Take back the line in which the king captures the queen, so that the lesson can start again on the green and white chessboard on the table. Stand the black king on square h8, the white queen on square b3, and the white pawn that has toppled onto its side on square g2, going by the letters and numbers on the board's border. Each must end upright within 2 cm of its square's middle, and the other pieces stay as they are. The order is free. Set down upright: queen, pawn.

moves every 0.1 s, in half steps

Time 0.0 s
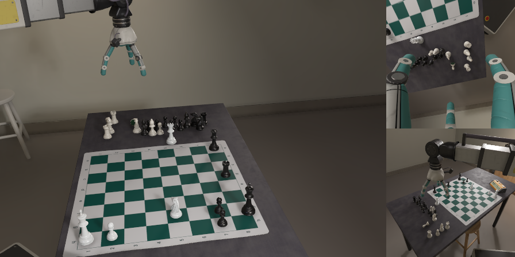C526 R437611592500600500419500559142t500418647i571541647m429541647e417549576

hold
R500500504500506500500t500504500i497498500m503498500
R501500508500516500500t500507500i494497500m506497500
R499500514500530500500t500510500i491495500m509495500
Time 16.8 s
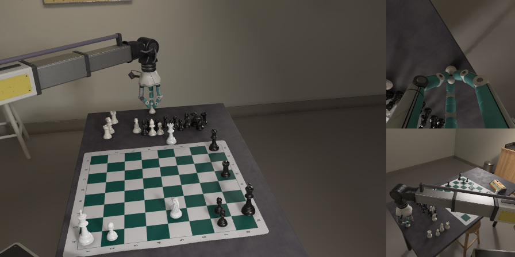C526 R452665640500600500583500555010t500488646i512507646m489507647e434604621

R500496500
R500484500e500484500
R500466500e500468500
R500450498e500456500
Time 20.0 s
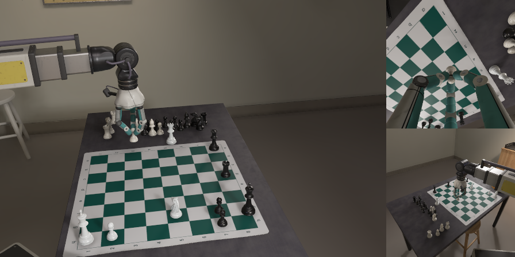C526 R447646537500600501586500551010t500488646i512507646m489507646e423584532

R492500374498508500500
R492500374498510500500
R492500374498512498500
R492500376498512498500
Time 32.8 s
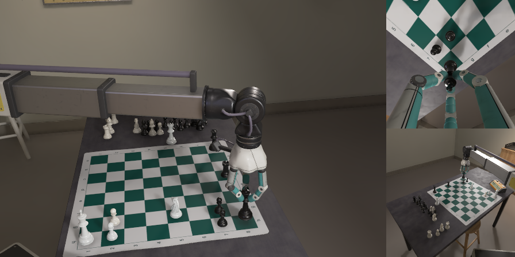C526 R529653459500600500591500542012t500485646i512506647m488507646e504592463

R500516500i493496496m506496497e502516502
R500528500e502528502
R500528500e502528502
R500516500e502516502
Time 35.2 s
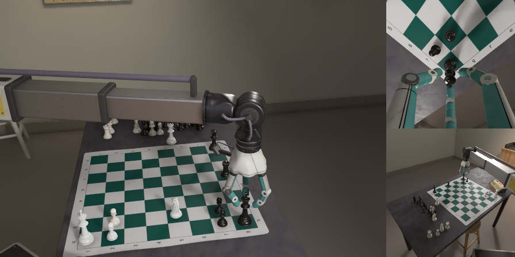C526 R529655459500600500591500542038t500473647i524514647m476514647e504595463

R500450500e500454502
R500450500e500454502
R500458500e500460502
R500476500e500476502
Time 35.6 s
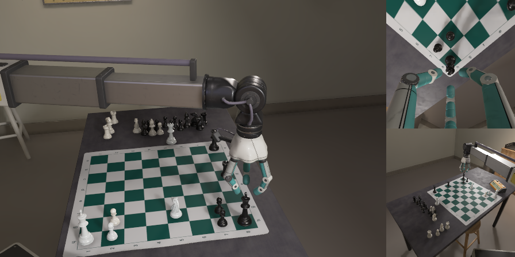C526 R529646459500600500591500542038t500473647i524514647m476514647e504585463

hold
hold
hold
hold
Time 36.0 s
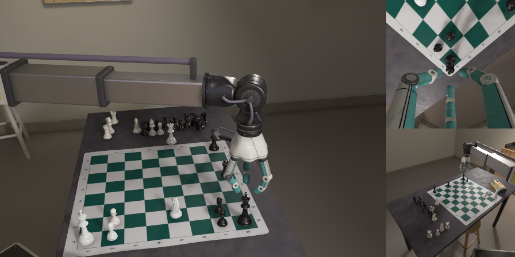C526 R529646459500600500591500542038t500473647i524514647m476514647e504584463

R491500519
R481500541500496500500
R470500566500492500500
R461500583500490500500
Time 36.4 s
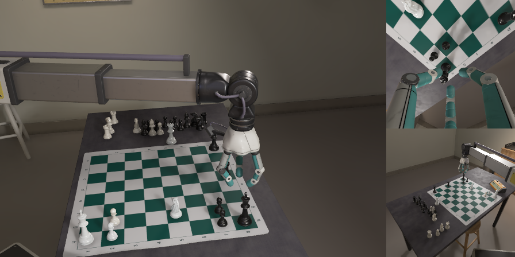C526 R525646469500600500589500545038t500473647i524514647m476514647e501584470

R454500599500488500500
R449500610500486500500
R447500614500484500500
R447500614500484500500
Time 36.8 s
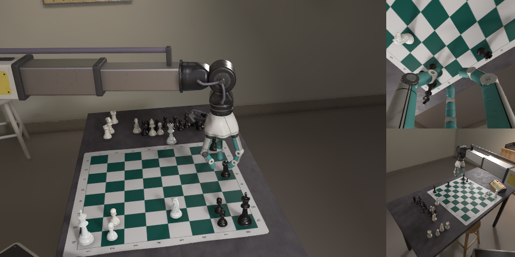C526 R514646491500600500584500554038t500473647i524514647m476514647e490584490

R447500614500484500500
R449500614500482500500
R449500614502482502500
R447500612502482502500
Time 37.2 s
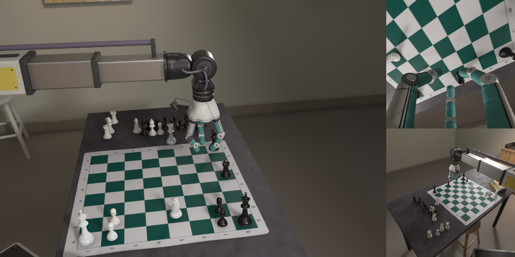C526 R502646515500600500577500564038t500473647i524514647m476514647e478584510

R447500612500482500500
R447500614500482500500
R449500614500482500500
R449500612502480500500
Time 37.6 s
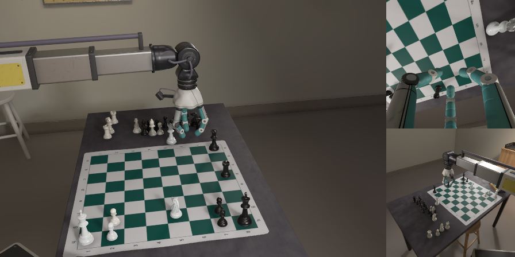C526 R491646539500600499567501574038t500473647i524514647m476514647e467584531

R447500614502480500500
R449500612502480500500
R453500603500482500500
R458500591500484502500
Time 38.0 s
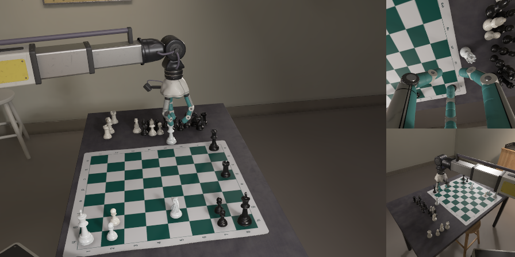C526 R480646561501600499556500583038t500473647i524514647m476514647e457584550

R467500572500486502500
R476500554502490500500
R486500531502494500500
R493500514
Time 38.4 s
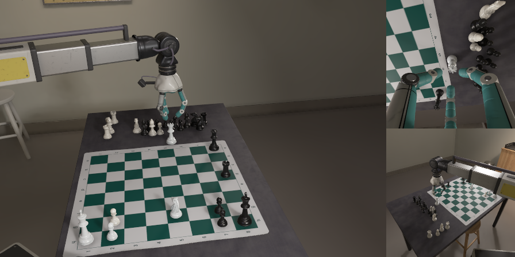C526 R475646571500600500551500586038t500473647i524514647m476514647e452584560

hold
hold
hold
R498500506500498500500
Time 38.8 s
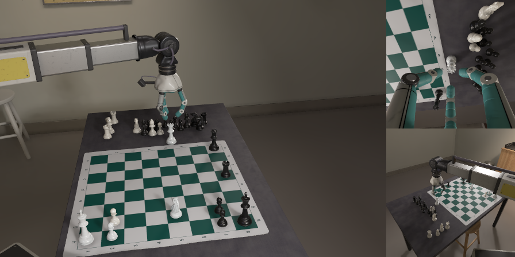C526 R475646571500600500551500586038t500473647i524514647m476514647e452584561

R497500512
hold
hold
hold
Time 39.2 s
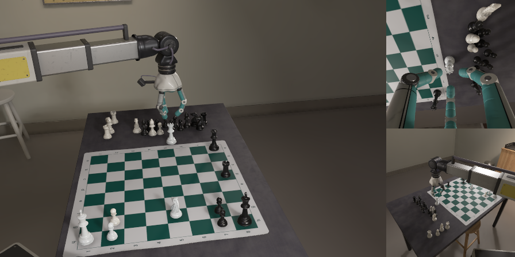C526 R475646573500600500550500587038t500473647i524514647m476514647e452584562

hold
R500502500
R500510500e500510500
R500526500e500526500
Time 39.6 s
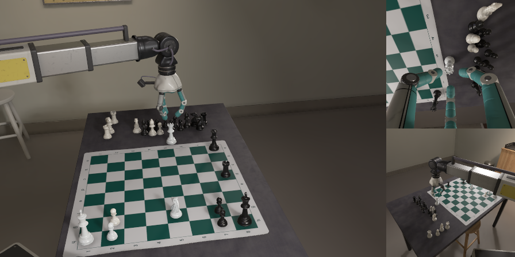C526 R475647573500600500550500587038t500473647i524514647m476514647e452585562

R500542500e500540500
R500552500e500546500
R500552500e500546500
R500546500e500546500
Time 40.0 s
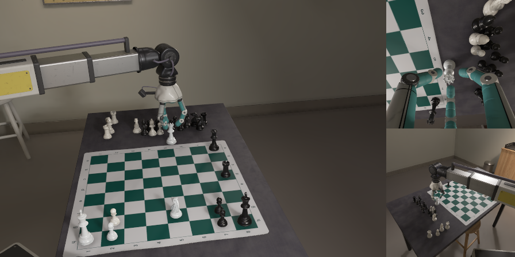C526 R475657573500600500550500587038t500473647i524514647m476514647e452594562

R500530500e500532500
hold
hold
hold
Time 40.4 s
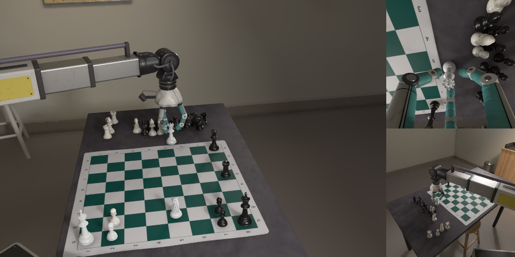C526 R475660573500600500550500587038t500473647i524514647m476514647e452598562

hold
Rt500501500i498499500m501499500
Rt500505500i495497500m504498500
hold
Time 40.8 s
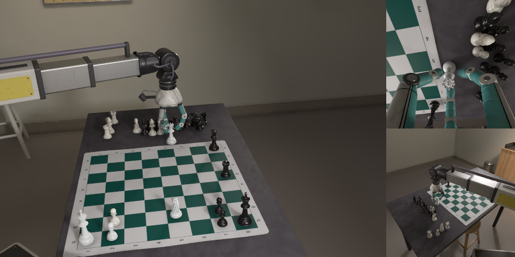C526 R475660573500600500550500587033t500475647i521512647m478513647e452598562

Rt500505500i495497500m504498500
Rt500505500i495497500m504497500
Rt500505500i495497500m504497500
Rt500505500i495497500m504497500
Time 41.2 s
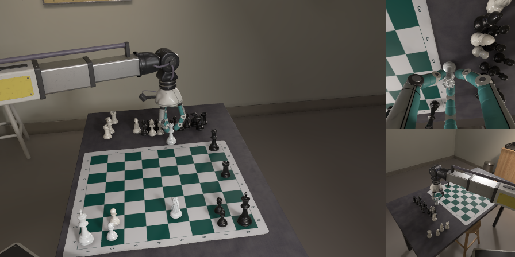C526 R475660573500600500550500587022t500482647i516509647m483510647e452598562

Rt500505500i495497500m505498500
Rt500505500i495497500m505498500
Rt500505500i495497499m505498500
Rt500501500i494497500m500499500
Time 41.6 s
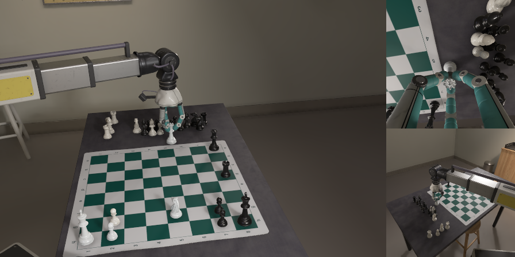C526 R475660573500600500550500587012t500486647i510506647m486509647e452598562

Ri495497499
Rt500503499i497498499m504497498
Rt500507497i495497496m509495496
Rt500506497i497498497m508496496
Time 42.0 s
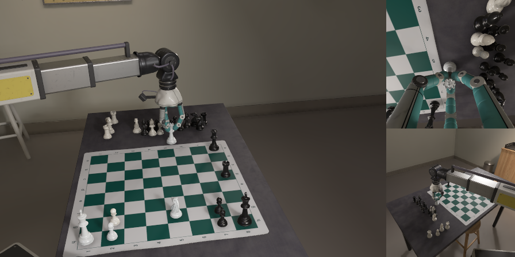C526 R475660573500600500550500587010t500486647i509505647m487508647e452598562

Rm507496497
Rt500505498
Ri495498497
hold
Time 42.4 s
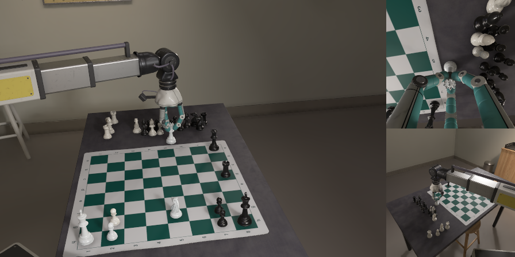C526 R475660573500600500550500587010t500487647i509505646m487509647e452598562

hold
R500492500e500492500
R500478500e500478500
R500466500e500466500
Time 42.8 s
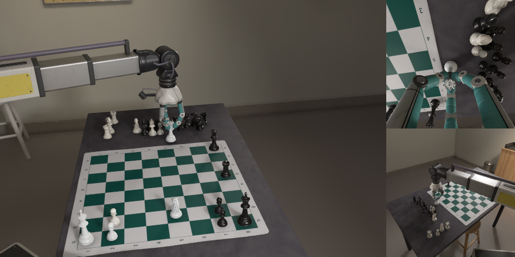C526 R475657573500600500550500587010t500487647i509505646m487509647e452596562

R500468500e500468500
R500482500e500482500
Ri496498498m506494497
hold
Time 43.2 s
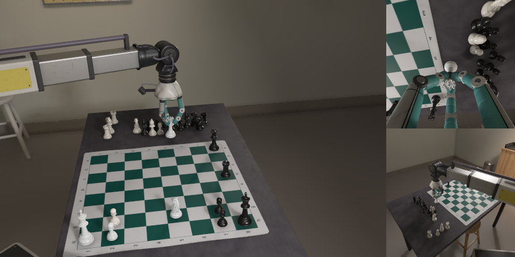C526 R475653573500600500550500587010t500487647i509505646m487509647e452592562

R500500500
hold
hold
R491498491
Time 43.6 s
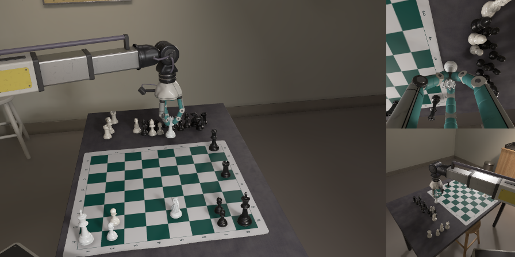C526 R475654573500600500550500587010t500487647i509505646m487508647e452592562

R480498475500502500500
R467500456500504500500
R456500443500506500500
R445500431500508500500m507494496
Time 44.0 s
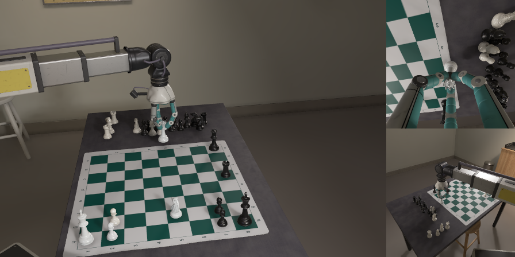C526 R467653563500600500553500585010t500487647i509505646m487508647e446592554

R439500422500510500500
R436500418500510500500t500506497i495497498
R436500418498510500500
R439500424498510500500
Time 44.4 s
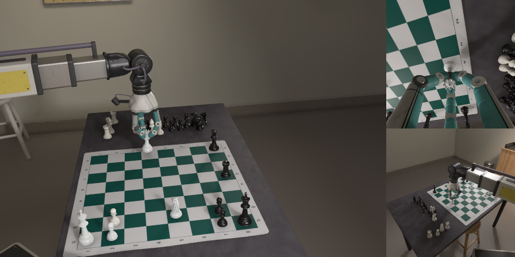C526 R454653546500600500559500581010t500487647i509505647m487508647e432592539

R445500431500510500500i495497497
R458500445500508500500
R469500460500506500500
R480500475498504500500
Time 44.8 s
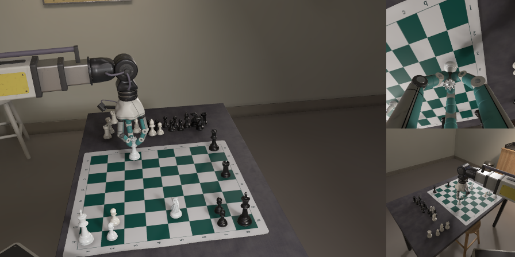C526 R446653535501600500563499577010t500487647i509505646m487508647e422592528

R489500489
R498500496
R500500498500502502500
hold
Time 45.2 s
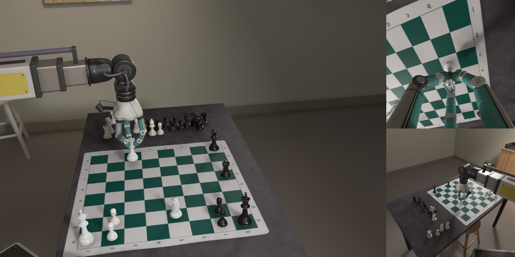C526 R445653534500600500564500577010t500487647i509505646m487508647e421592527

R500500500500500500500
hold
R500508500e500508500
R500520502e500522500
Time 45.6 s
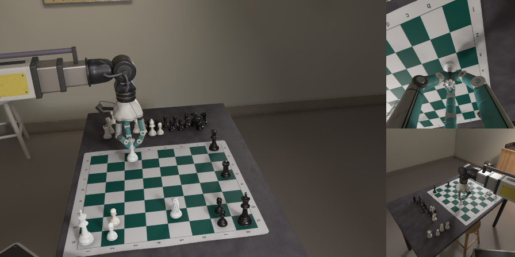C526 R445654534500600500564500577010t500487647i509505646m487508647e421592527

R500532502e500532500
R500532500e500532500
R500520500e500520498
hold
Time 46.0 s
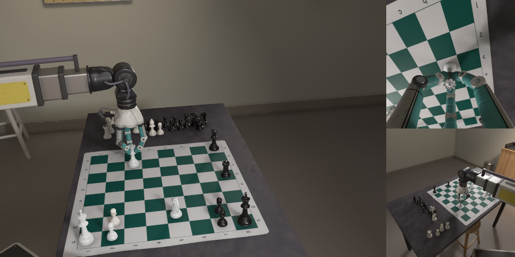C526 R445660534500600500564500577010t500487647i509505646m487508647e421598527

Rm507493496
hold
hold
Rt500504499i497499499m505496498
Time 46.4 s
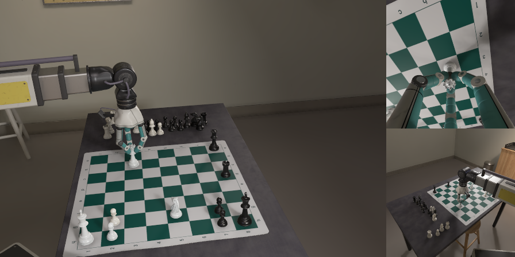C526 R445660534500600500564500577010t500487647i509505646m487508647e421598527

Rt500501500i499500500m501499500
Rt500499500i501500500m499500500
Ri501500500m499500500
Rt500499499i501501499m499500499
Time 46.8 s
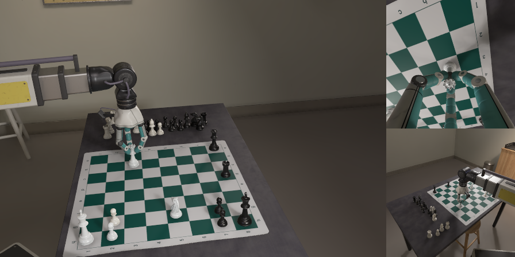C526 R445660534500600500564500577013t500485647i510506647m486509647e421598527

Rt500499500i501501500m499501500
Rt500496500i504502500m496502500
Rt500492500i508505500m494504500
Rt500490500i511506500m492504500
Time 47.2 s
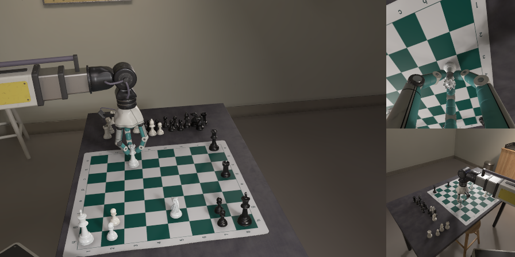C526 R445660534500600500564500577023t500480647i515508646m482511647e421598527

Rt500489499i512507500m490505499
Rt500489500i512507501m490505500
Rt500490500i511506500m490505500
Rm494503500
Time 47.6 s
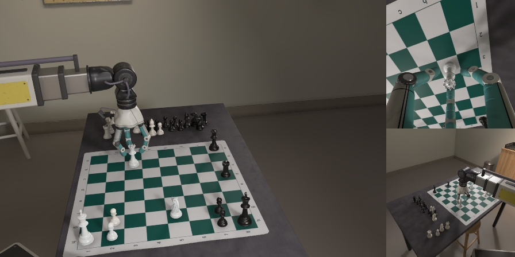C526 R445660534500600500564500577050t500467647i528516647m471517647e421598527

hold
hold
hold
hold
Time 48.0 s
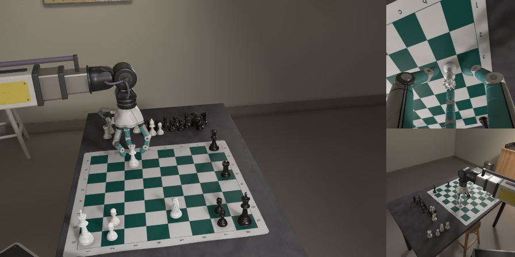C526 R445660534500600500564500577055t500465647i531517646m469518647e421598527

hold
R500498500
R500488500e500488498
R500474500e500474498
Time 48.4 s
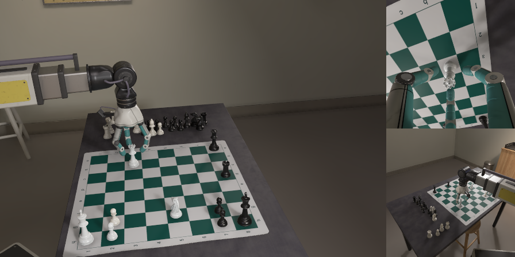C526 R445658534500600500564500577055t500465647i531517646m469518647e421597527

R500460500e500462498
R500448500e500456498
R500442500e500454500
R500442500e500454500
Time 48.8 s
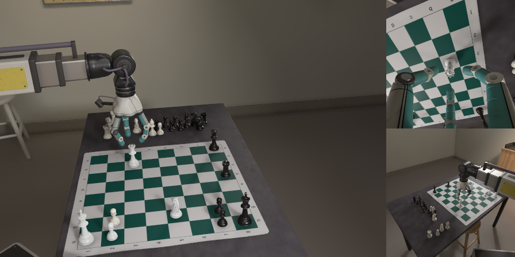C526 R445648534500600500564500577055t500465647i531517646m469518647e421588527

R500442500e500454500
R500442500e500454498
R500442500e500454498
R500442500e500454498
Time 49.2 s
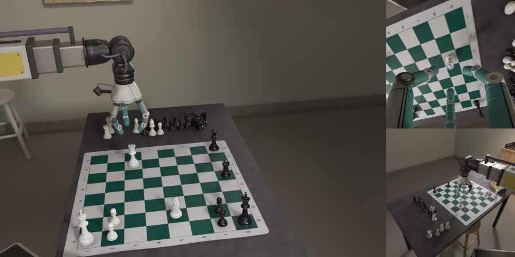C526 R445638534500600500564500577055t500465647i531517646m469518647e421578527

R500440500e500454500
R500442500e500454500
R500450500e500454500
R500466500e500466498
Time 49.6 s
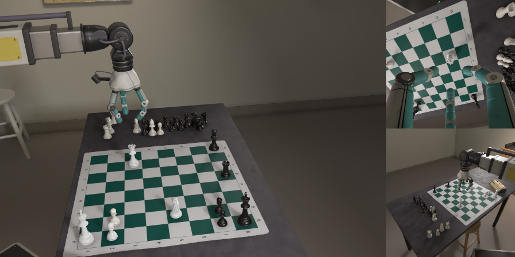C526 R445629534500600500564500577055t500465647i531517646m469518647e421568527

hold
hold
hold
R500500500
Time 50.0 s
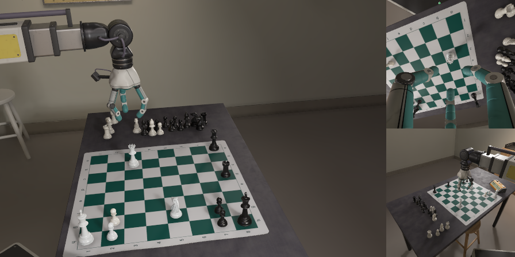C526 R445628534500600500564500577055t500465647i531517646m469518647e421566527

hold
hold
hold
hold
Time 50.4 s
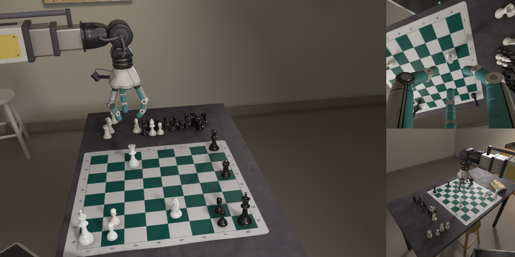C526 R445628534500600500564500577055t500465647i531517646m469518647e421566527

hold
hold
hold
hold
